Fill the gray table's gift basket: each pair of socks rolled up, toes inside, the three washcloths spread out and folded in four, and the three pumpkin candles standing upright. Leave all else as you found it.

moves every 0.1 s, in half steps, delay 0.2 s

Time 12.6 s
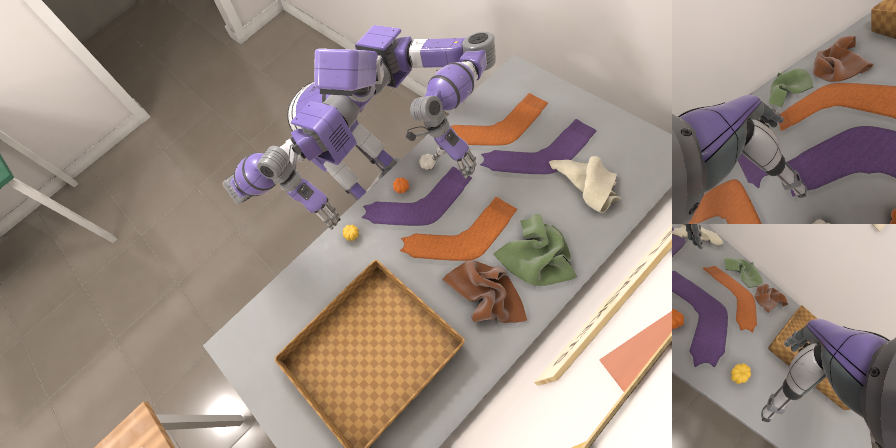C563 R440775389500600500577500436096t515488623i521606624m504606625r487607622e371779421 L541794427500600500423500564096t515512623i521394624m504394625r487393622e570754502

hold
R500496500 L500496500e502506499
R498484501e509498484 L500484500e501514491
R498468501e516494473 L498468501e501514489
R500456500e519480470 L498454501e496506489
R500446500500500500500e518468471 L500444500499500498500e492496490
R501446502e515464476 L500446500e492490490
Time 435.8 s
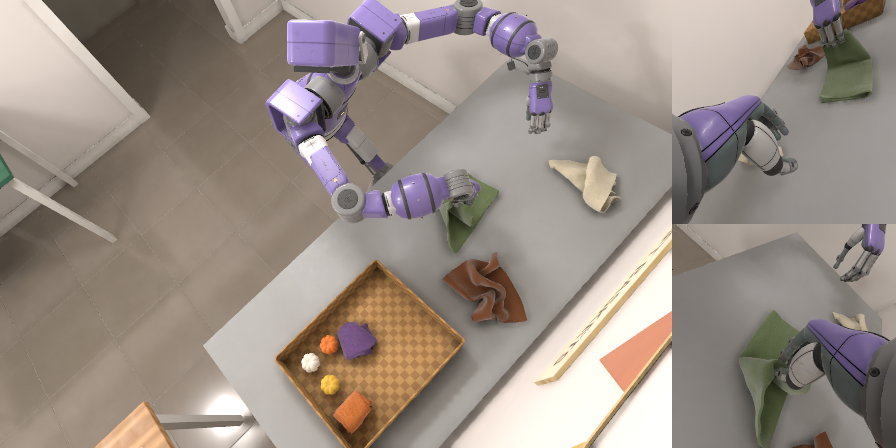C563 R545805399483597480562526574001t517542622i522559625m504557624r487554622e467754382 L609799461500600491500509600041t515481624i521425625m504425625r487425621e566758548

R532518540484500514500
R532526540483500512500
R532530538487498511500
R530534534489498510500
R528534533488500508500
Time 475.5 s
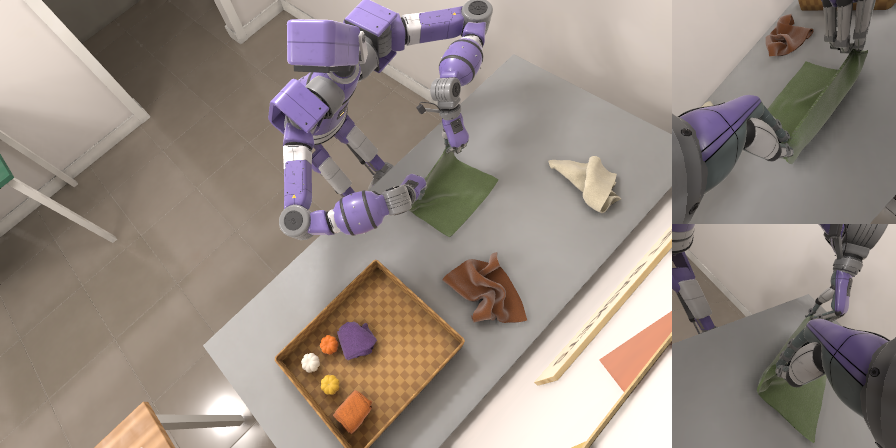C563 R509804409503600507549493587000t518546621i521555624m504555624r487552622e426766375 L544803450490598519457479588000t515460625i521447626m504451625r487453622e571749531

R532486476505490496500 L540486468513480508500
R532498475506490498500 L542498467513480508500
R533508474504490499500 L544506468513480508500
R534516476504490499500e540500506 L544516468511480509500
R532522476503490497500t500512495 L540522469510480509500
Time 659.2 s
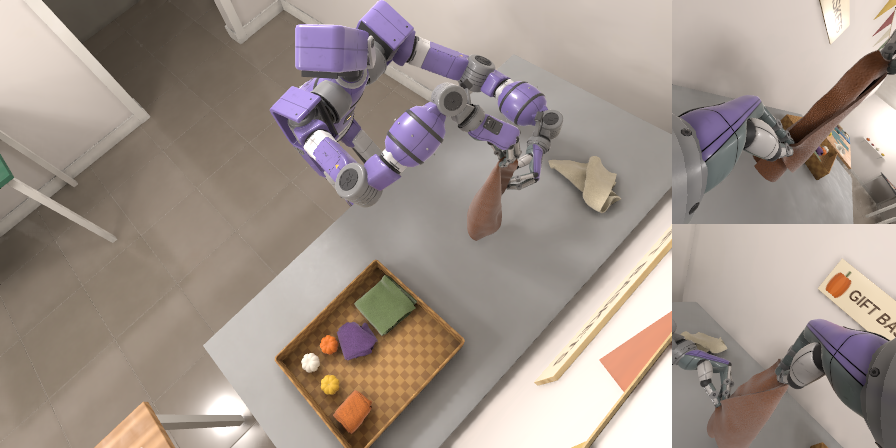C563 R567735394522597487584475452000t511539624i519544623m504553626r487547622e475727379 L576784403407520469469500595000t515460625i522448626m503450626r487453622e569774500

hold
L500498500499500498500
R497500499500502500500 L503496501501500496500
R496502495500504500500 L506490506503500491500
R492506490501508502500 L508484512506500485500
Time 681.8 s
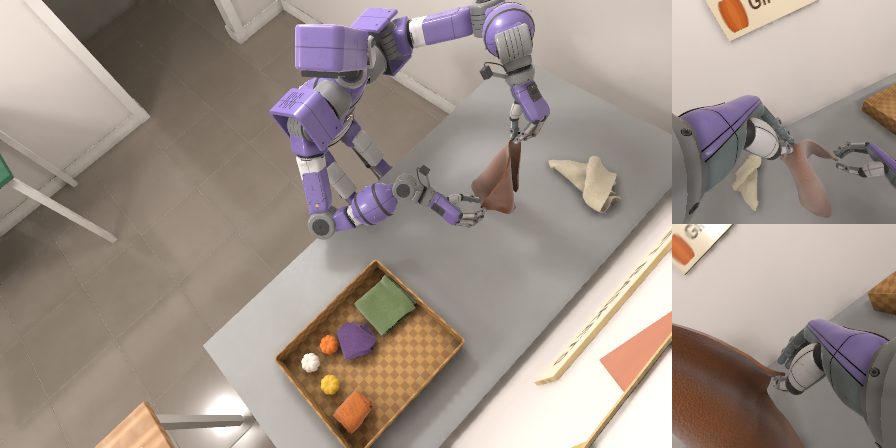C563 R556787386593531520521500402021t515529624i521565626m504565626r488565621e438802392 L575734406481597484436501577000t516457625i523446627m503450626r487453622e572721500

hold
hold
Rt500505500i500494500m500494500r500495500
hold
Rt500505500i500494500m500494500r500495500
Rt500504500i500494500m500494500r500495500
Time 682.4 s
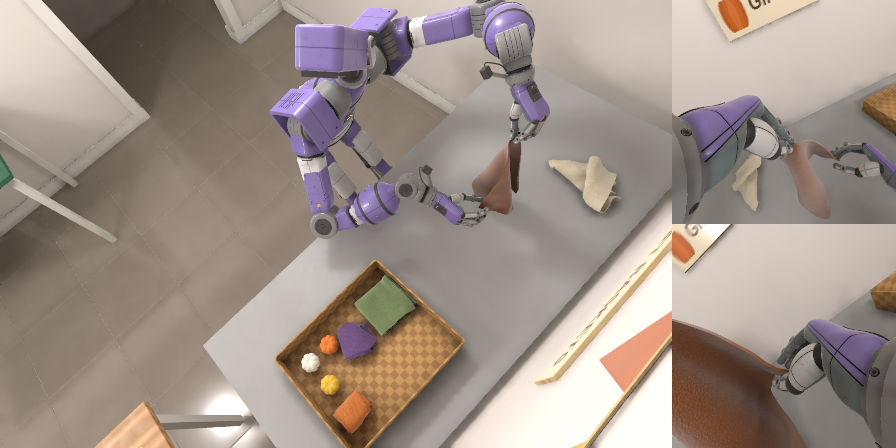C563 R557787386593531520521500402018t515530624i521563626m504564626r488564622e439802392 L575734406481597483436501577000t516457625i523446627m503450626r487453622e572721500

Rt500504500i500494500m500494500r500495500
Rt500504500i500493499m500494499r500495500
Rt500505500i500493499m500494499r500495500
Rt500505500i500494499m500494500r500495500
Rt500507499i500494498r500495500
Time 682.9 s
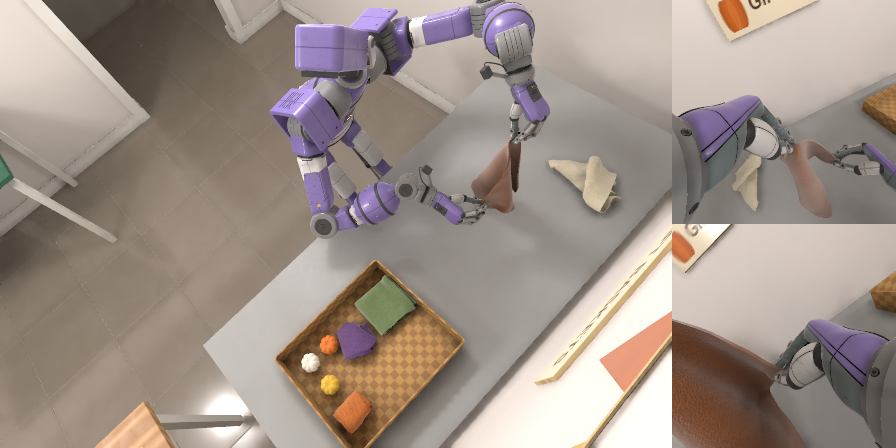C563 R557787386593531520521500402002t515537625i521554626m504554626r487556622e439802392 L575734406481597483436501577000t516457625i523446627m503450626r487453622e572721500

Rt500509498i499494498m500498499r500494500
Rt501518494i498489496m500495496r500496500
Rt502525490i498485494m500492495
Rt503527489i498483493
hold
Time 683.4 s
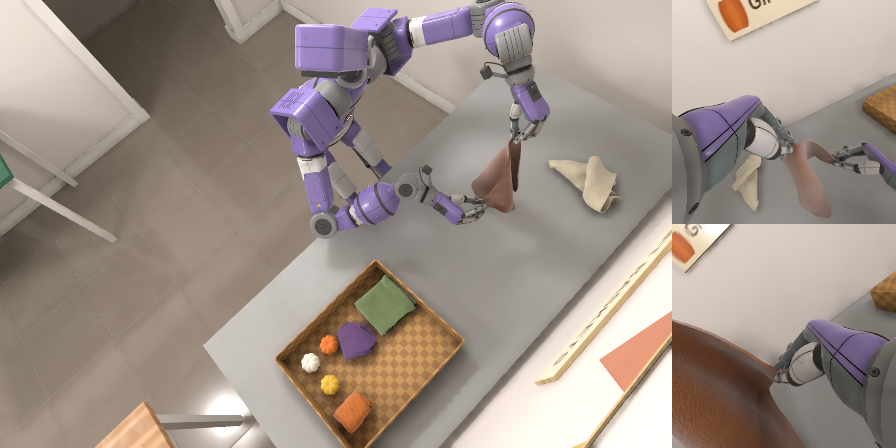C563 R557787386593531520521500402000t515537626i521552626m504552626r487547622e439802392 L575734406481597483436501577000t516457625i523446627m503450626r487453622e572721500

hold
Ri493487494
hold
hold
hold
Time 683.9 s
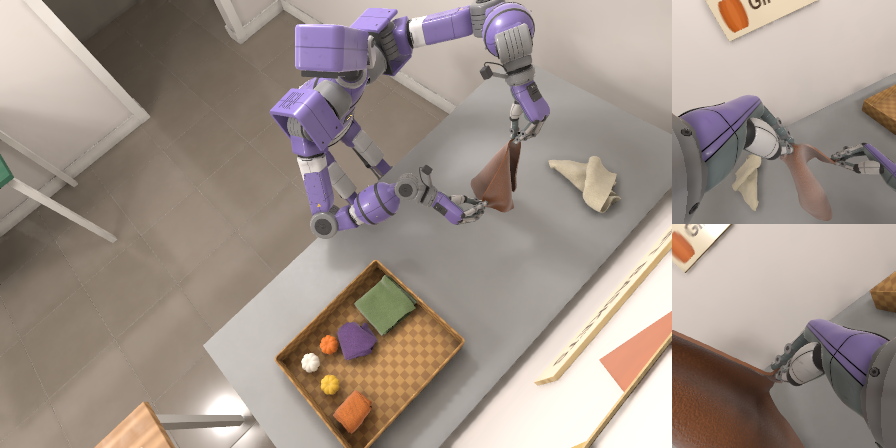C563 R557787386593531520521500402000t515540625i527549625m503550626r487547622e439802392 L575734406481597483436501577000t516457625i523446627m503450626r487453622e572721500

hold
hold
hold
hold
hold
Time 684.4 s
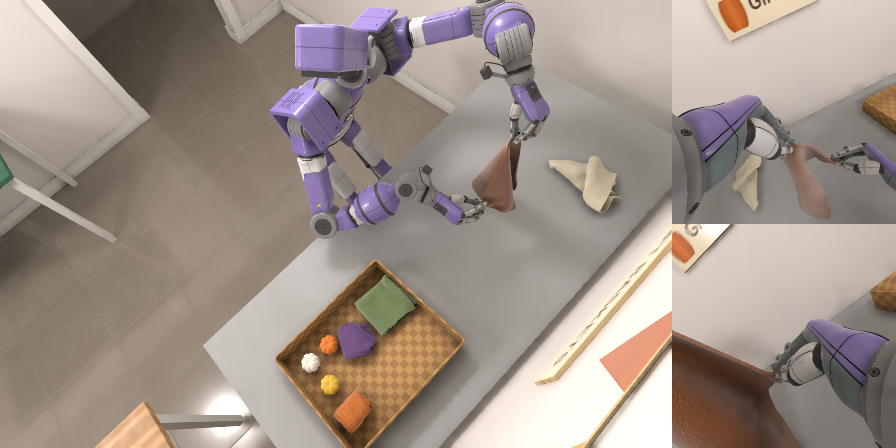C563 R557787386593531520521500402000t514540625i527550626m503551626r487547622e439802392 L575734406481597483436501577000t516457625i523446627m503450626r487453622e572721500

hold
hold
hold
hold
hold
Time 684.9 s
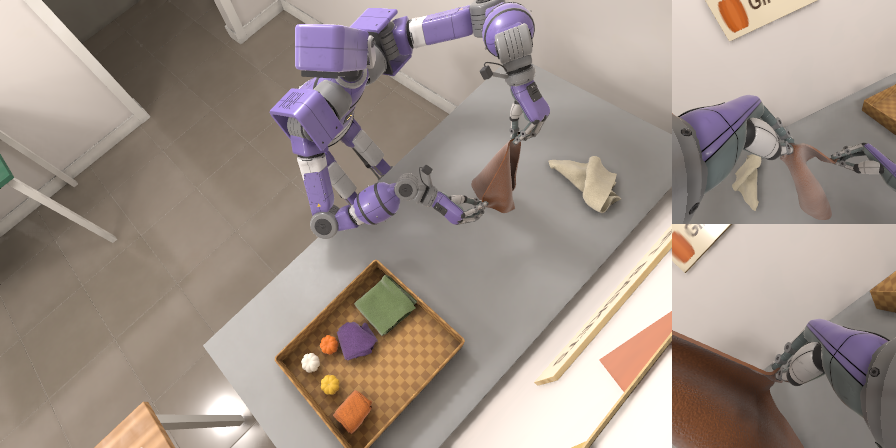C563 R557787386593531520521500402000t514540625i527550626m503551626r487547622e439802392 L575734406481597483436501577000t516457625i523446627m503450626r487453622e572721500

hold
hold
hold
hold
hold
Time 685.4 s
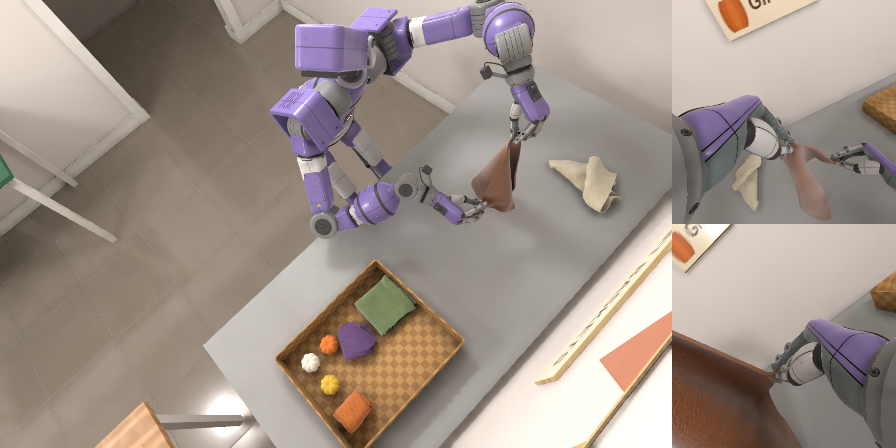C563 R557787386593531520521500402000t514540625i527550626m503551626r487547622e439802392 L575734406481597483436501577000t516457625i523446627m503450626r487453622e572721500

hold
hold
hold
hold
hold
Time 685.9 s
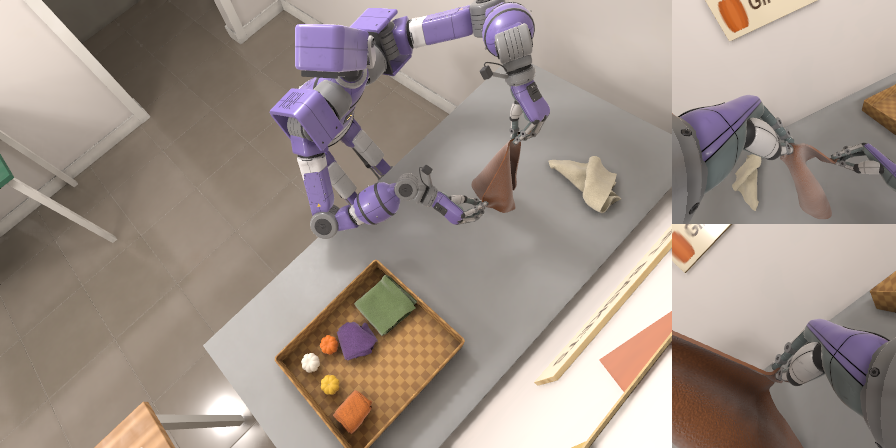C563 R557787386593531520521500402000t514541625i527550626m503551626r487547622e439802392 L575734406481597483436501577000t516457625i523446627m503450626r487453622e572721500

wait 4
R499496498499498503500
R499492496497494505500 L503502501500502500500
R497486492493488511500e494464462 L506504504502504499500
R497482491491484516500e494450451 L506506506501506497500
R497476486489480518500e495438447 L507506508501506497500
